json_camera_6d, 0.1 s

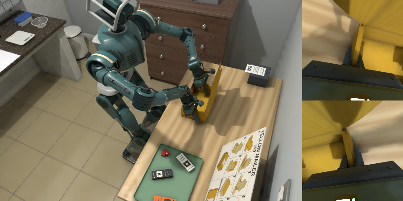R 264 99 1386, 47 71 53, -41 71 -58, 15. L 349 -58 1515, 48 70 52, -41 71 -57, 9. Base. Camera 1153, -8 -66 -75
{"right": {"position": [0.264, 0.099, 1.386], "rotation": [0.781, -0.052, -0.622, -0.412, 0.707, -0.575], "gripper": 0.015}, "left": {"position": [0.349, -0.058, 1.515], "rotation": [0.775, -0.060, -0.630, -0.411, 0.709, -0.573], "gripper": 0.009}, "base": [0.000, 0.000, 0.000]}

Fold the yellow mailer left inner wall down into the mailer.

{"right": {"position": [0.265, 0.099, 1.385], "rotation": [0.767, -0.075, -0.638, -0.412, 0.704, -0.578], "gripper": 0.024}, "left": {"position": [0.349, -0.057, 1.514], "rotation": [0.765, -0.082, -0.638, -0.402, 0.713, -0.575], "gripper": 0.019}, "base": [0.000, 0.000, 0.000]}
